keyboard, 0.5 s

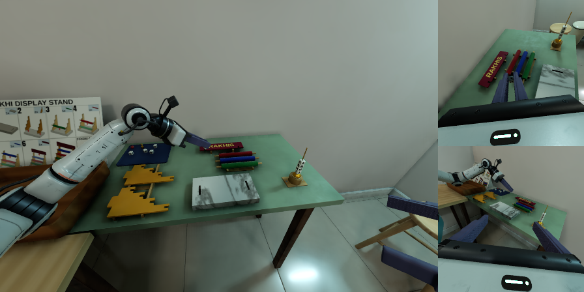R 295 247 135, -65 33 68, 73 4 68, 128. L -53 307 491, 65 61 45, 58 0 -82, 14. Base. Head 14 33. Camera 431, 0 54 84, 100 0 0

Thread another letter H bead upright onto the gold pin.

L> d117 r31 s27 e10 x6
